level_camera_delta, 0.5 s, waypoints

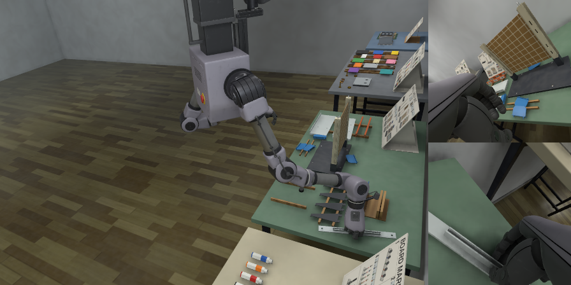R 498 1087 1053, 10 92 37, -22 39 -90, 10, tips 15 34 124, 21 58 125, 5 60 125, -11 40 62, -27 38 56. L 230 870 1714, 22 96 17, -96 24 -15, 25, tips 15 -27 124, 22 -67 125, 5 -66 125, -11 -40 66, -27 -38 59. Base. Camera 1095, -5 49 87, 99 10 0

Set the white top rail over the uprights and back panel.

R499478500500500500490t502517495i499493498m500491497r500501498l500501498 L500500500500500500501t500500500i500499500m500500500r500500500l500500500 B500500500
